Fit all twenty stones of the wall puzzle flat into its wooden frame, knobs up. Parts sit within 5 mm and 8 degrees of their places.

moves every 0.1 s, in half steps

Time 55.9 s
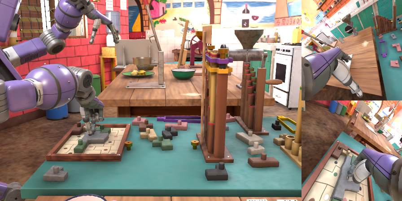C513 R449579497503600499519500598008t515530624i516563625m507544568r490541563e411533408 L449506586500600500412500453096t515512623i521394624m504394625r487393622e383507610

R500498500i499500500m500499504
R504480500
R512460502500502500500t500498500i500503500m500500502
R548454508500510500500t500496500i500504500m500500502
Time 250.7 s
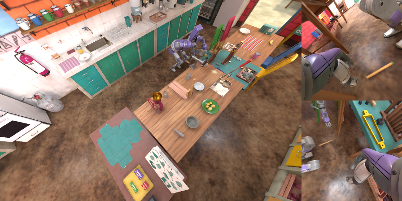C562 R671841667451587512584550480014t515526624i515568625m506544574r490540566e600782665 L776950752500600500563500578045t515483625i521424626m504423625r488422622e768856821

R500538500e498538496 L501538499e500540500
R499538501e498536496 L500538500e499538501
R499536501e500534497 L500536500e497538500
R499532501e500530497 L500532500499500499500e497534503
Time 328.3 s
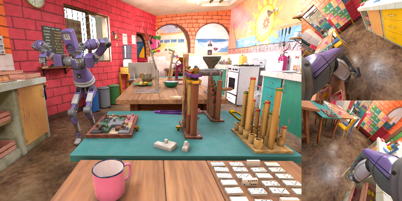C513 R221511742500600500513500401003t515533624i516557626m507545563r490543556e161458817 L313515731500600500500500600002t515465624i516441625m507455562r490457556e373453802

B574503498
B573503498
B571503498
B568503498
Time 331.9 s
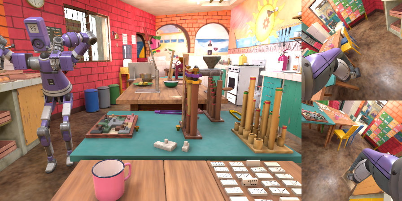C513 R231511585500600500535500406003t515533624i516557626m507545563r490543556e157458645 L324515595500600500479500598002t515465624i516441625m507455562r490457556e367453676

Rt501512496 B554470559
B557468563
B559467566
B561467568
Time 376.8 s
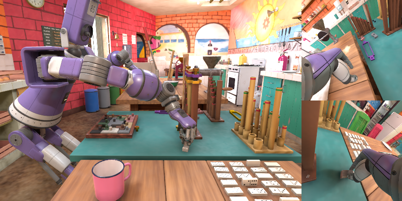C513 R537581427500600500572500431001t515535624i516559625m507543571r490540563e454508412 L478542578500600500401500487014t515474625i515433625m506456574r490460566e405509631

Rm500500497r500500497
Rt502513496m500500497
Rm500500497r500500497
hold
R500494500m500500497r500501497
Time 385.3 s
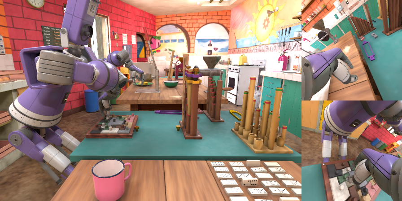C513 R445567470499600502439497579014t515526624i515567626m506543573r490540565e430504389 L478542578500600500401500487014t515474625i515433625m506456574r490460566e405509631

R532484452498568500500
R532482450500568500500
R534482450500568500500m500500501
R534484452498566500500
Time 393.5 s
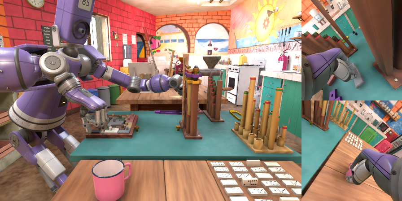C513 R458551388500600500599500485014t515526624i515567626m506543574r490540566e364506363 L563581524500600500401500511002t515465624i516441626m506456572r490460564e473541562

Li502513496m500500497r500500497
Lm500500497r500500497
Lm500500497
Lt501491498i501509497m500500497r500500497
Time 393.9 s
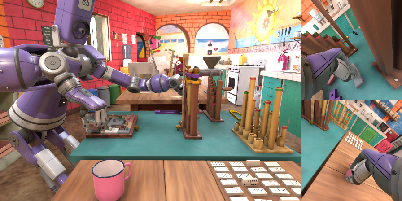C513 R458551388500600500599500485014t515526624i515567626m506543574r490540566e364506363 L563581524500600500401500511002t515465624i516442626m506456569r490460561e473541562

Lt501494498i501506498m500500497r500499497
Lm500500497
Lt501493498r500499499
Li500506498r500499500
hold
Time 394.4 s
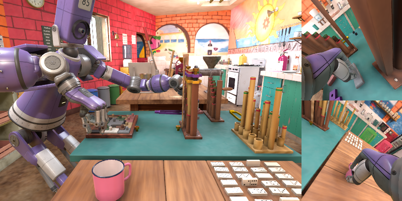C513 R458551388500600500599500485014t515526624i515567626m506543574r490540566e364506363 L563581524500600500401500511003t515466624i516441626m506456566r490459558e473541562

hold
hold
hold
hold
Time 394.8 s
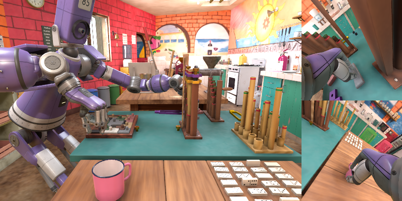C513 R458551388500600500599500485014t515526624i515567626m506543574r490540566e364506363 L563581524500600500401500511003t515466624i516441626m506456565r490458558e473541562

hold
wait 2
L500474500
L496444502
L480416518500504498500m500500501
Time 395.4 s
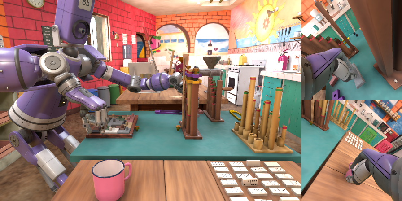C513 R458551388500600500599500485014t515526624i515567626m506543574r490540566e364506363 L563575524500600500401500511003t515466624i516441626m506456565r490458558e474539563

L460408532500510500500t501492498i501507498m500500501
L444430542500528500500t501491497i501509497m500500499r500500499
L438462544500546502500t501489497i501510497r500499498
L454490564500556502500t501488496i502511496m500499497
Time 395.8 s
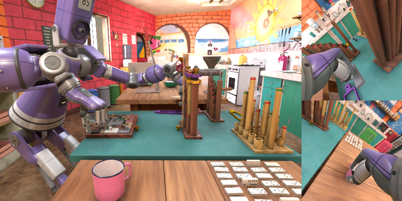C513 R458551388500600500599500485014t515526624i515567626m506543574r490540566e364506363 L553561532500600500404500530002t515466624i516441626m506456565r490458557e468535576

L468502580500560502500t501487496i502513495
L448508574498560500500
L416508547498558500500
L410508515500562500500t502487496
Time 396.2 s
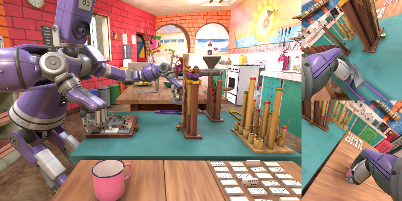C513 R458551388500600500599500485014t515526624i515567626m506543574r490540566e364506363 L541562546500600500425500567002t515465624i516442625m506455563r490457556e457531589

L426508490500568502500r500500499
L448496478500570502500
L460476484500570502500
L468438508500564502500
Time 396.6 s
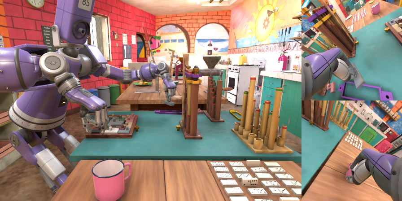C513 R458551388500600500599500485014t515526624i515567626m506543574r490540566e364506363 L528561543501600500466500594002t515465624i516442625m506455563r490457555e456530590

L472404532500558502500
L484386542500552502500e546452476
L496384538500550502500e554436468
L500404522502546502500e548436466
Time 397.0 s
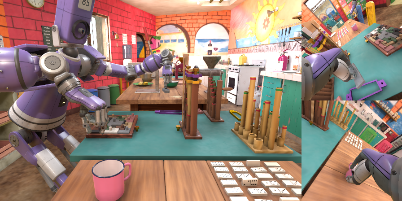C513 R458551388500600500599500485014t515526624i515567626m506543574r490540566e364506363 L524542549500600499501501600002t515465624i516442625m506455563r490457555e464521586

L496426508502540500500e538442472
L494442500502536500500e526440480
L484448488502540500500e512434490
L462458466502552500500e504434498
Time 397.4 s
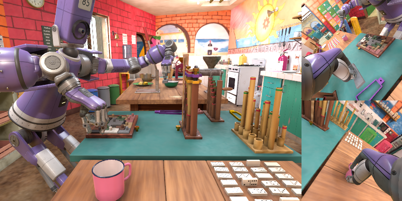C513 R458551388500600500599500485014t515526624i515567626m506543574r490540566e364506363 L523526550501600500534500594002t515465624i516442625m506455563r490457555e470508582

L440476446500560502500e496450504
L424494434500562502500e496476504
L412510435500562502500e490496510
L400524451500556502500e486506518
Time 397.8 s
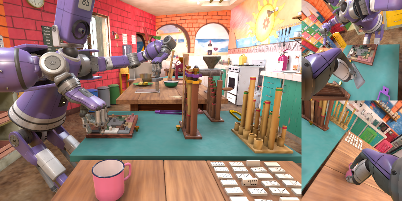C513 R458551388500600500599500485014t515526624i515567626m506543574r490540566e364506363 L510523539501600500568499574002t515465624i516442625m506455563r490457555e469502583

L388534469500552502500
L380544491500544502500
L382552495500540502500
L390558477498542502500
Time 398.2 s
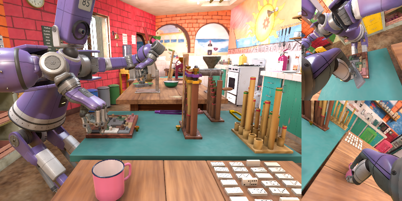C513 R458551388500600500599500485014t515526624i515567626m506543574r490540566e364507363 L484533533500600501591499541002t515466624i516442625m506455563r490457555e462505590

L404564451498546502500
L422572432500550500500e536520464
L434582438500548500500e542526456
L434594464500544502500e526536470
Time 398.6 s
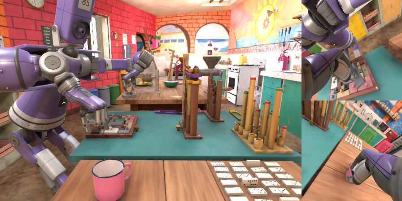C513 R458551388500600500599500485014t515526624i515567626m506543574r490540566e364506363 L467548521501600501600499507002t515466624i516442625m506455563r490457555e467510585

L434596498498534502500e500538496
L436588526498524500500
L450576536500514500500
L472562526
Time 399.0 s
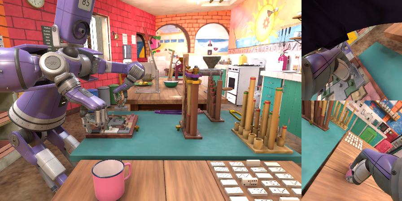C513 R458551388500600500599500485014t515526624i515567626m506543574r490540566e364506363 L454567524500600501599500488002t515466624i516442625m506455563r490457555e464517587

L490544510500502500500
L498520502
hold
hold
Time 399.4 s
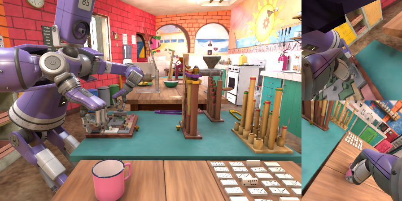C513 R458551388500600500599500485014t515526624i515567626m506543574r490540566e364506363 L453573525500600501599500487002t515466624i516442625m506455563r490457555e463519588

hold
hold
L500500500498502500500
L500504500496508500500
L500506500496508500500
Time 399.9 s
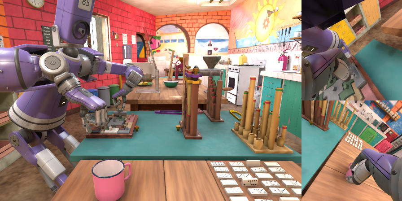C513 R458551388500600500599500485014t515526624i515567626m506543574r490540566e364506363 L453573525500600499599500483002t515466624i516442625m506455563r490457555e462519588

L500508500
L500510500500502500500
L500512500
L500512500
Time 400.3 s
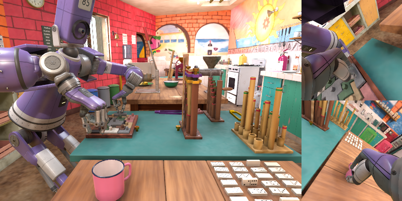C513 R458551388500600500599500485014t515526624i515567626m506543574r490540566e364506363 L453575525500600499598500482002t515466624i516442625m506455563r490457555e463520588

L500510502
L500510500
L500510500
L500510500
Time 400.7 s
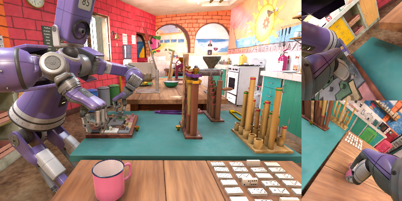C513 R458551388500600500599500485014t515526624i515567626m506543574r490540566e364506363 L453578525500600499598500482002t515466624i516442625m506455563r490457555e462521588

L500508500
L500504500
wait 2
L500500500t500492498i501507498
Lt500499500i500501500
Lt500501500i500499500
Lt500501500i500499500
Lt500502500i500498500
